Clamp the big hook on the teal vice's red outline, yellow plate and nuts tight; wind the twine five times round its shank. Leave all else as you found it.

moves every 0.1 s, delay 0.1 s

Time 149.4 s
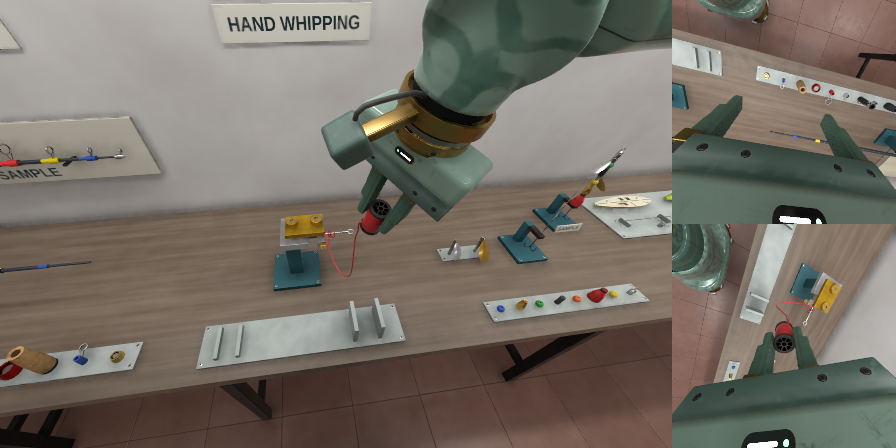C545 R510554309482596521428473564026e593499296 L381560286500600499401500487110e360529222 E492545

R499559523491478486500
R507557526493477489500
R516554529495476492500
R525549533496475494500
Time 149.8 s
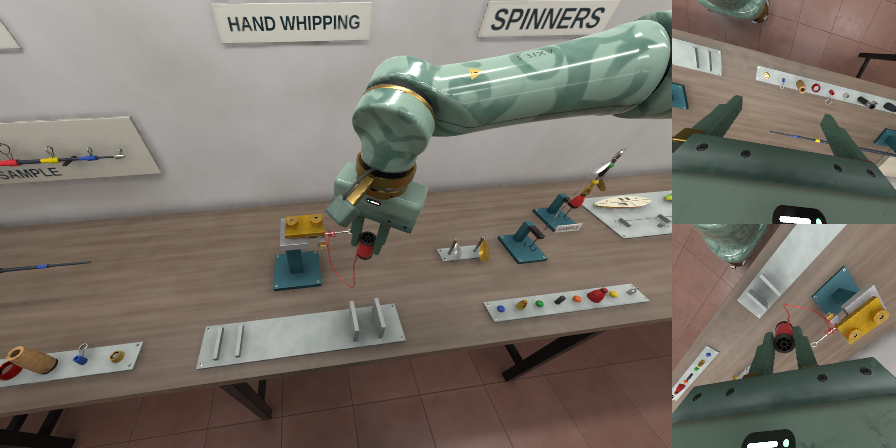C545 R511578319496600504407494538026e585509305 L381560286500600499401500487110e360529221 E492545

R529545537497475496500
R528539542499477498500
R526535547501479499500
R523533552501480500500
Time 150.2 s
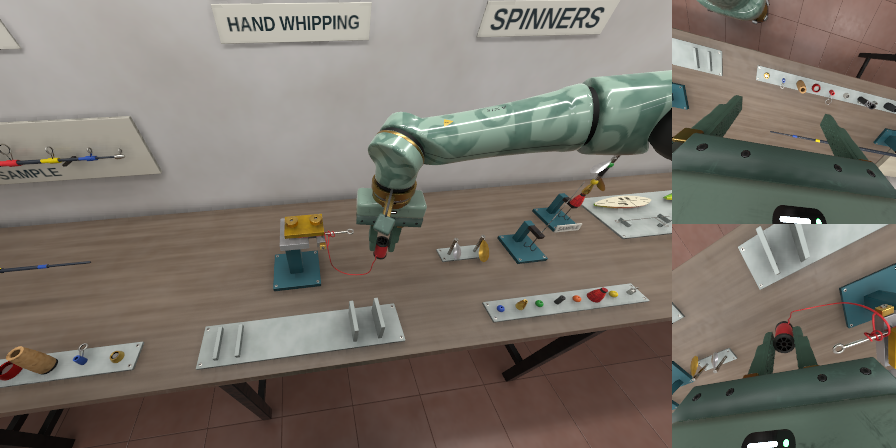C545 R522597335500600499400500503026e585519308 L381560286500600499401500487110e360529222 E492545

R520532552501481500500
R515533543501485500500
R511534533502490500500
R506529519
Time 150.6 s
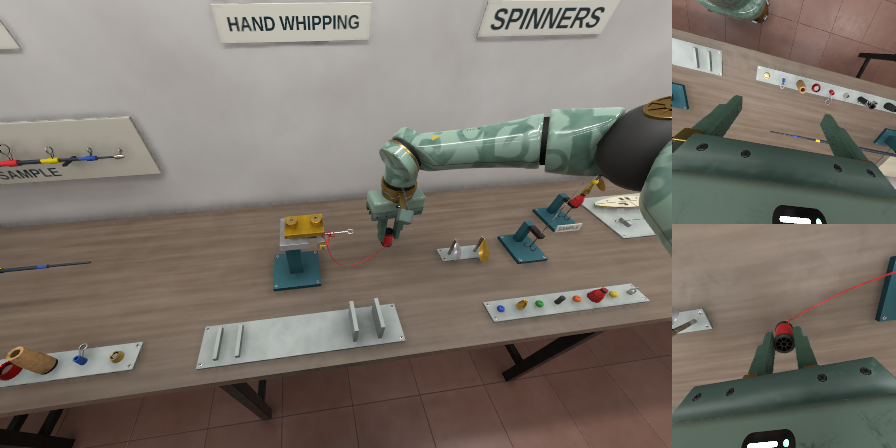C545 R529611354500600499402500478026e581528311 L381560286500600499401500487110e360529221 E492545

R502522509
R500514504
R500510502
R500505501500500500500
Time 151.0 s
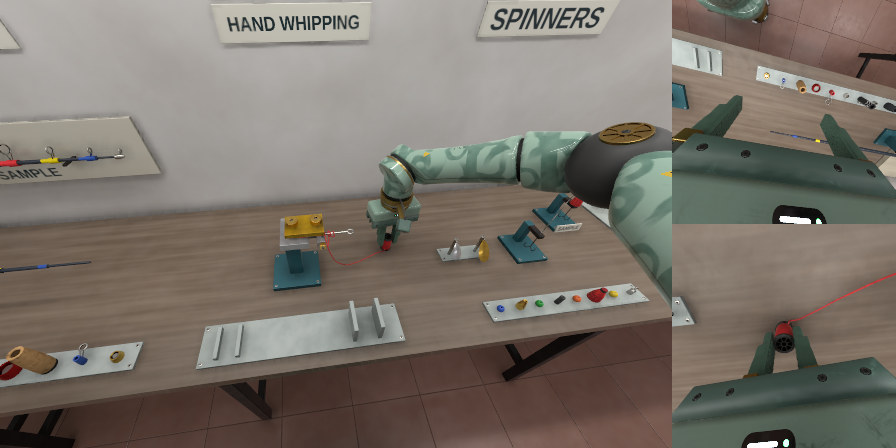C545 R531620359500600500403500476026e578536312 L381560286500600499401500487110e360529222 E492545

hold
hold
R500500499500500500524
hold
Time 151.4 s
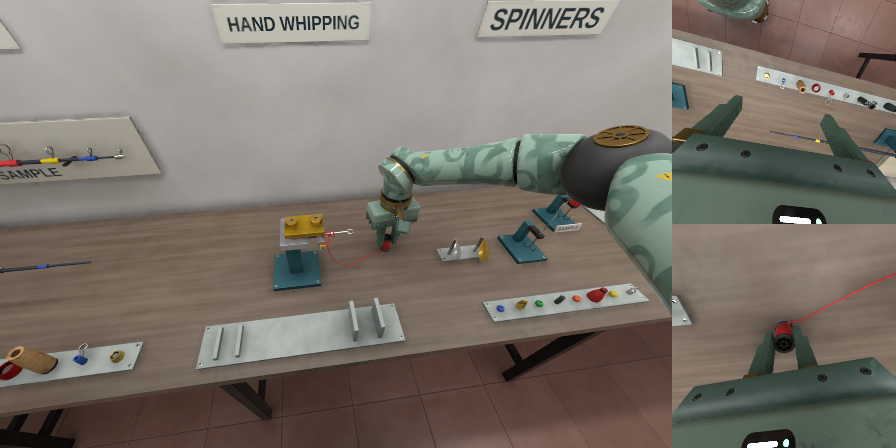C545 R530621359500600500403500476030e577536312 L381560286500600499401500487110e360529222 E492545

hold
R500499500
R500498500500504500500
R499492500500524500500
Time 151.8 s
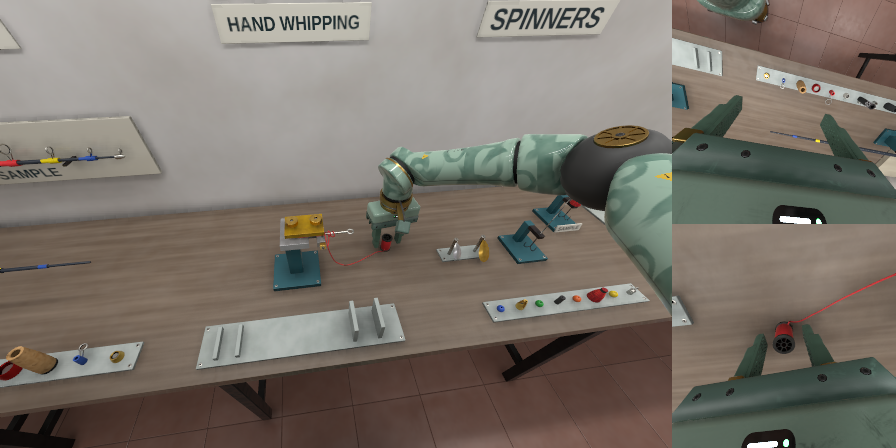C545 R530621359500600500403500477050e577537312 L381560286500600499401500487110e360529222 E492545

R498485500500545500500
R498486499501556500500
R499491499501558500500
R501497500500558500500
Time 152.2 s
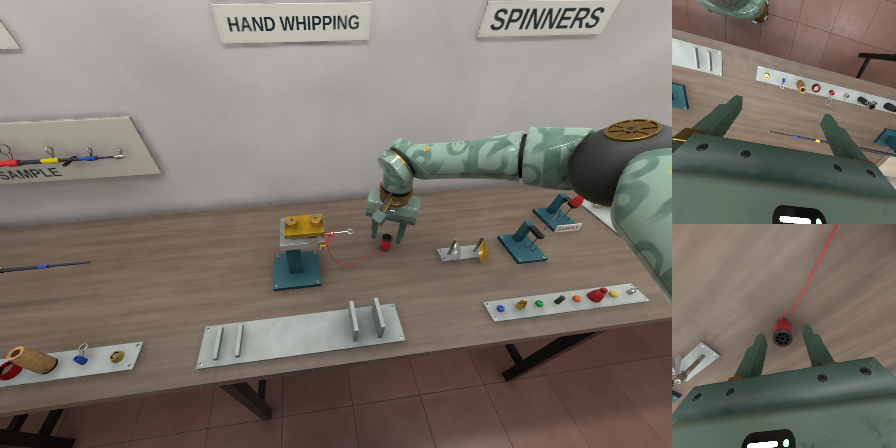C545 R530617359500600500408500540050e578535312 L381560286500600499401500487110e360529222 E492545

R501499500500558500500
R500499500500558500500
R500499499501558500500
R500500499501558500500
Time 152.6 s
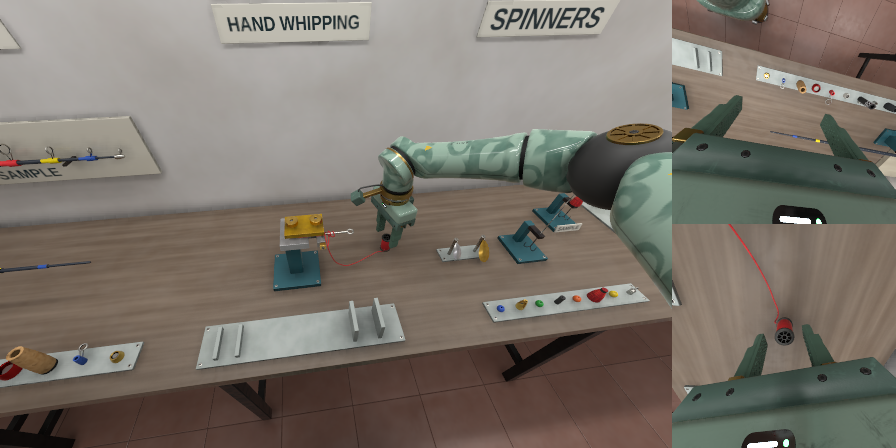C545 R530616359500600500480500598050e579536312 L381560286500600499401500487110e360529222 E492545

R500500500500557500500
R500500500500557500500
R500499500500558500500
R500500499501558500500
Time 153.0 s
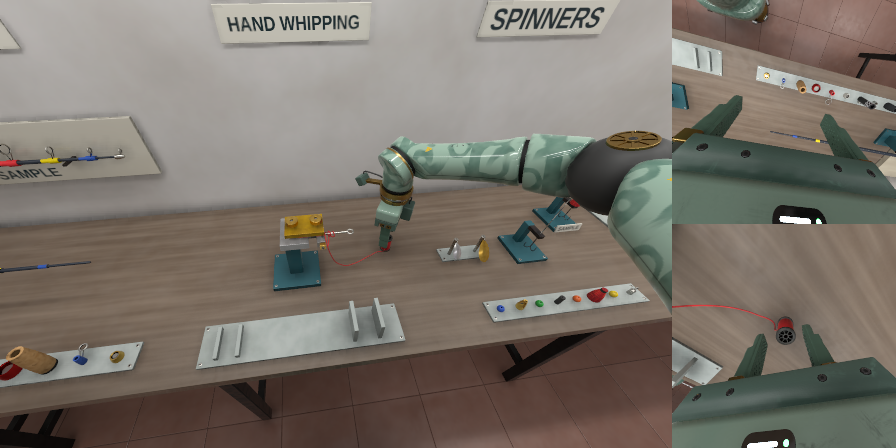C545 R530616359500600500551500586050e580538312 L381560286500600499401500487110e360529222 E492545

R501500499501558500500
R501499499500557500500
R500499500500558500500
R500500500500558500500
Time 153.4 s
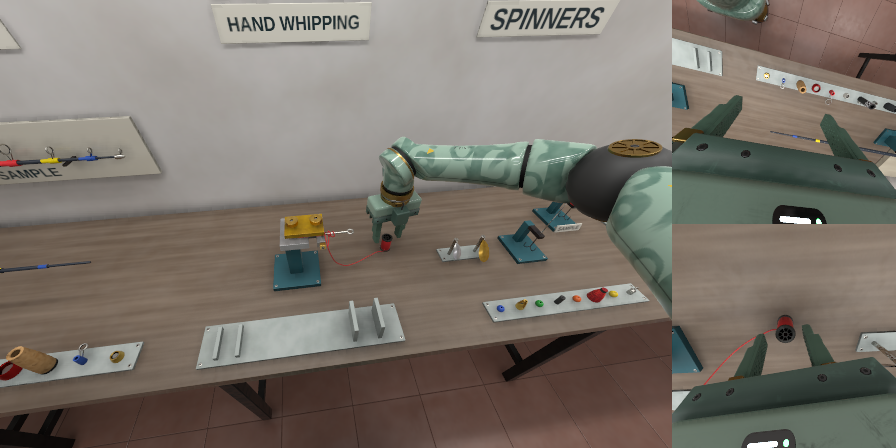C545 R530616359500600500598500519050e581540311 L381560286500600499401500487110e360529222 E492545

R500500500500558500500
R500499499500558500500e500502500
R500500499500558499500
R500501500500558499500
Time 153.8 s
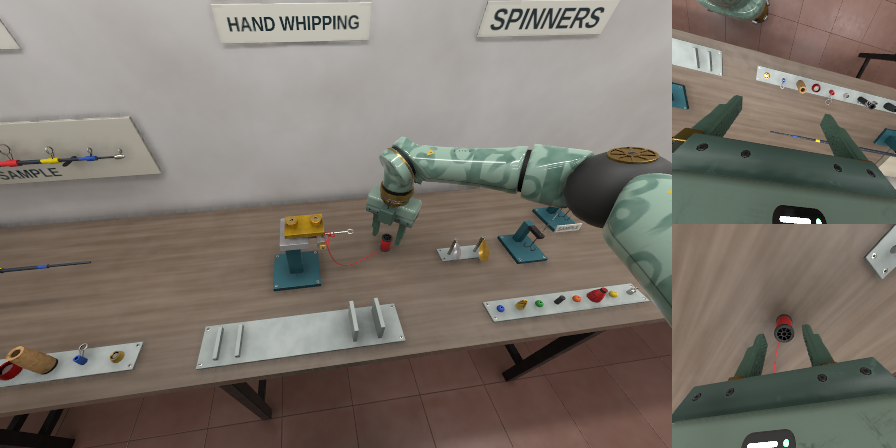C545 R530616359500600500572500430050e581542311 L381560286500600499401500487110e359529222 E492545

R500503499500558500500
R500504499501558500500
R500505499501558500500
R500505500500557500500
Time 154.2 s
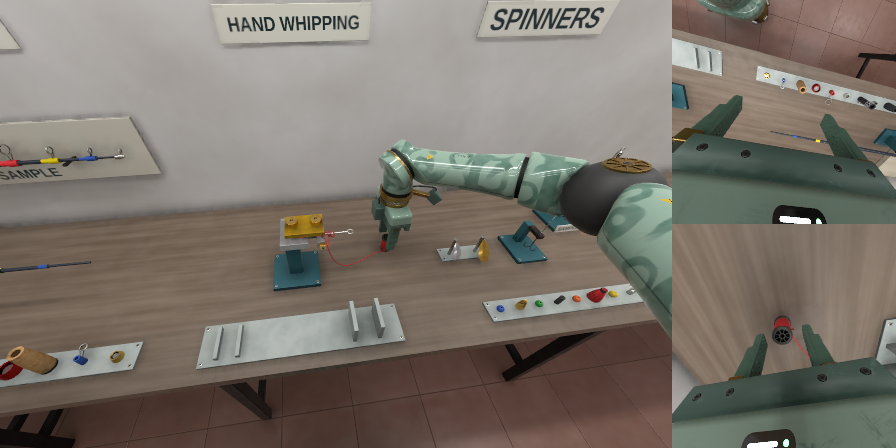C545 R530618359500600500506500400050e581545310 L381560286500600499401500487110e359529222 E492545

R500505500500557500500
R500505499500551500500
R500503499500541500500
R501502499500524500500
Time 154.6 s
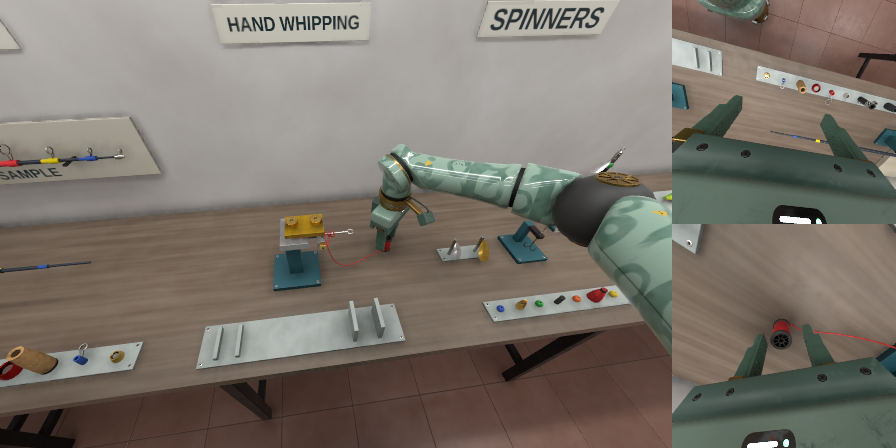C545 R530620359500600500434500425050e581550310 L381560286500600499401500487110e360529222 E492545

R500500500500509500500
hold
hold
hold
R501502500500499500490
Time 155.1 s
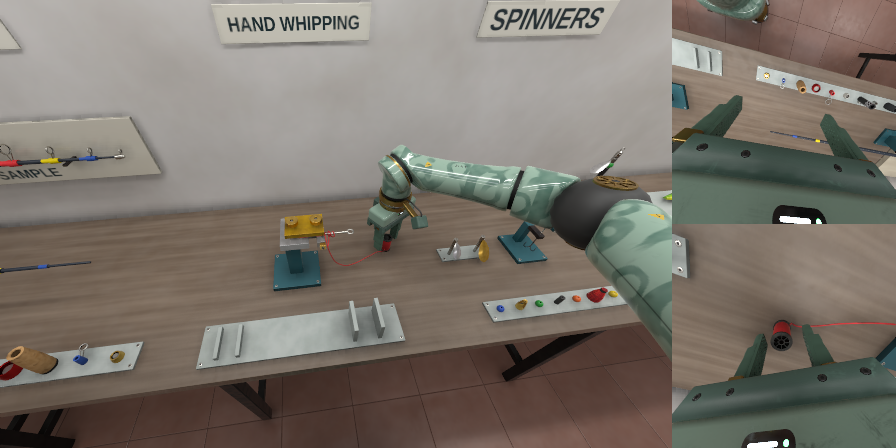C545 R530620359500600500424500435050e581551310 L381560286500600499401500487110e360529222 E492545

R502505501500499500460
R502504501500500500460
hold
hold
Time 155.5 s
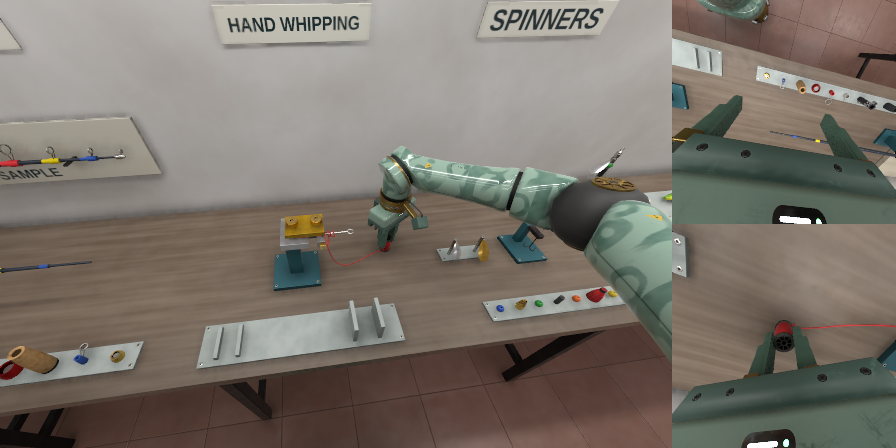C545 R530621359500600500424500435025e581552310 L381560286500600499401500487110e360529222 E492545

R501498501
R496477502
R489453503500496500500
R481449501500479500500
R475462499500460500500
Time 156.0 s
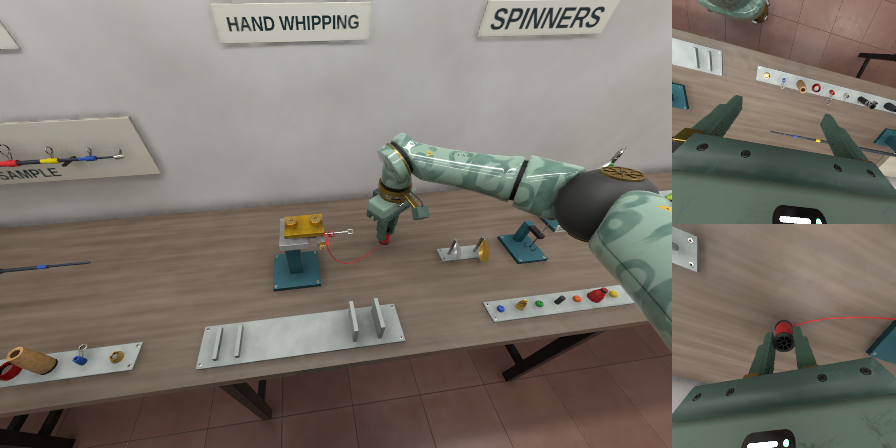C545 R528612360500600500425500434025e581546310 L381560286500600499401499487110e359529221 E492545

R470473499500450500500
R467478499500448500500
R466478498500448500500
R466476496501448500500
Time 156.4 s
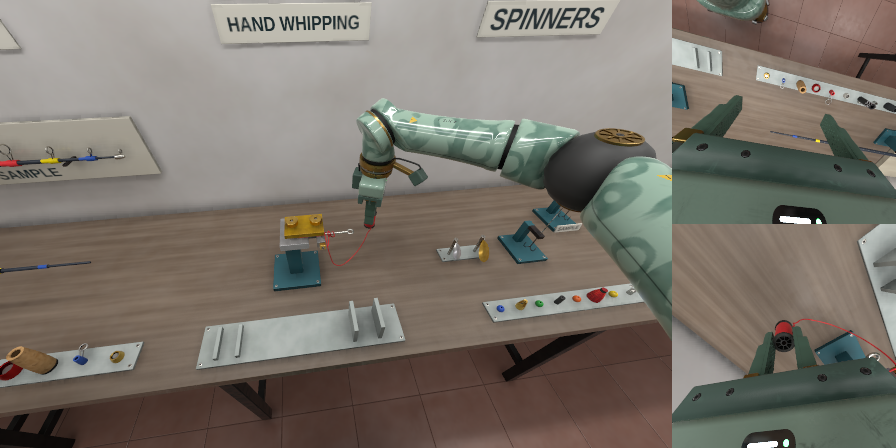C545 R516599360500600500481500402025e572537313 L381560286500600499401499487110e359529221 E492545

R466470496503448501500
R467465495504448501500
R469458493506449502500
R472454489507449502500
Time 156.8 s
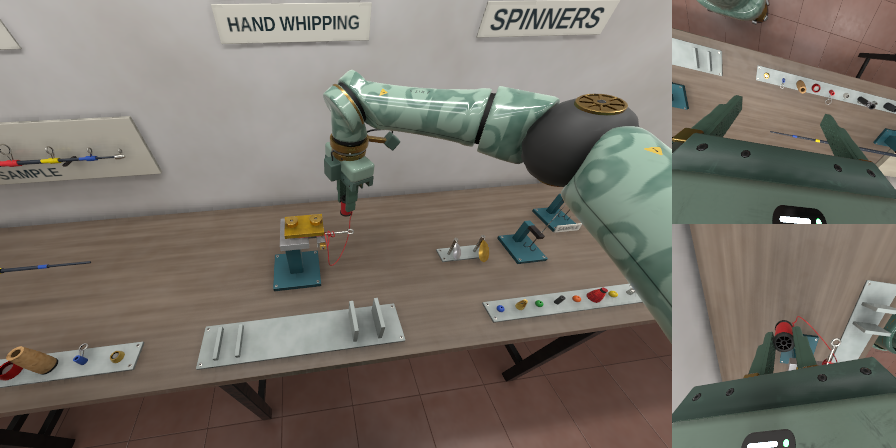C545 R502587358499600503555503416025e562528314 L381560286500600499401499487110e360529222 E492545

R482454485509449501500
R491457480511449499500
R501460475512450499500
R507461472513450498500
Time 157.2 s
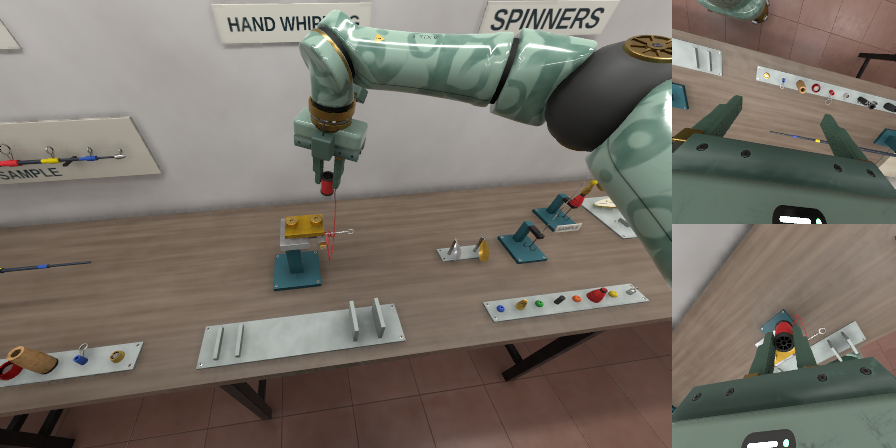C545 R493568352492599514597511477025e563516312 L381560286500600499401500487110e360529222 E492545

R510458470515451497500
R510454468516453497500
R509448469518456496500
R506444471521459496500
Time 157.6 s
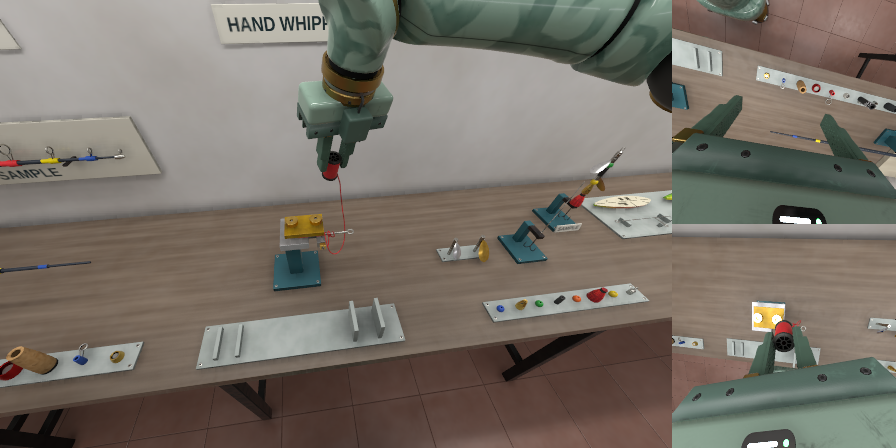C545 R497547338480594528583501555025e579503304 L381560286500600499401500487110e360529222 E492545

R497443479521466497500
R489446488519474499500
R485458497514483500500
R486471502510490500500
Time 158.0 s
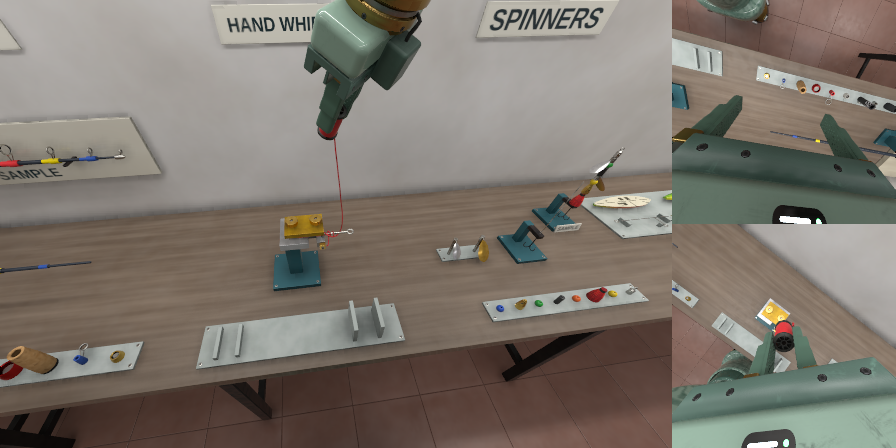C545 R496527331469586542553479582025e583495298 L381560286500600499401500487110e359529222 E492545

R492484502505495501500
R498494500502499501500
hold
R501500500500500500500
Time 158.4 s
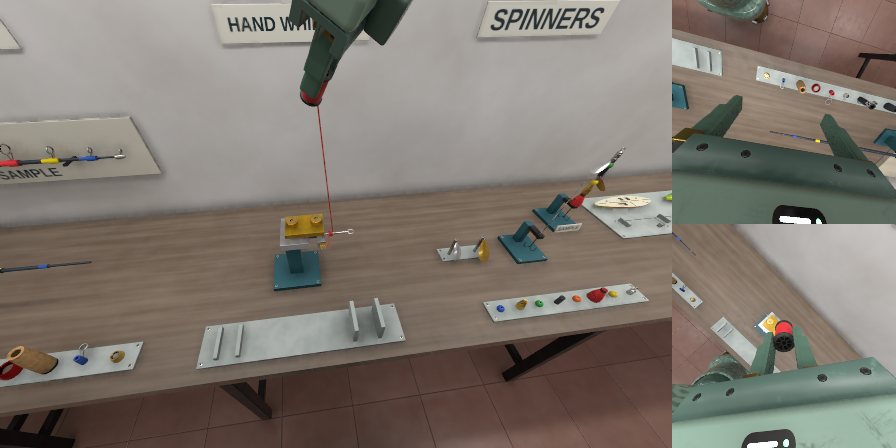C545 R492519331465581546545471585025e581492297 L381560286500600499401500487110e360529222 E492545

hold
hold
R500499499
R500497499
R500494499
